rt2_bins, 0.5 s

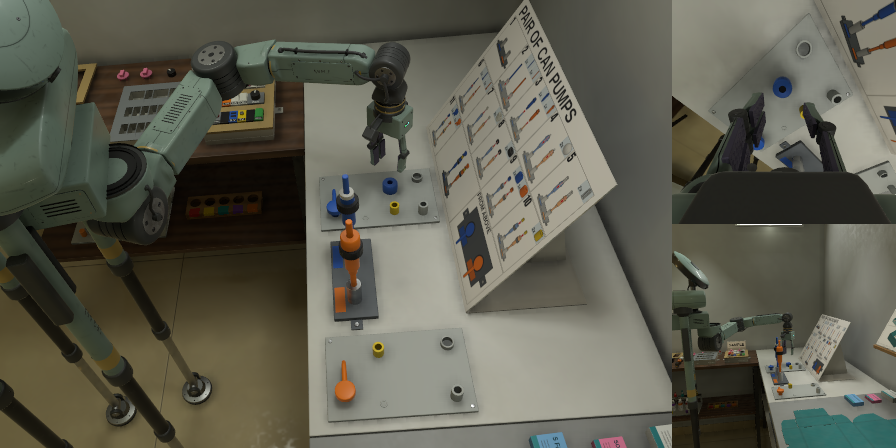R 758 144 114, 0 0 -100, 66 -75 0, 50. Base. Camera 505 -793 1053, 8 64 -77, 98 -20 -7

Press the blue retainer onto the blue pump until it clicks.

0 130 132 103 128 129 125 149 128 128 128
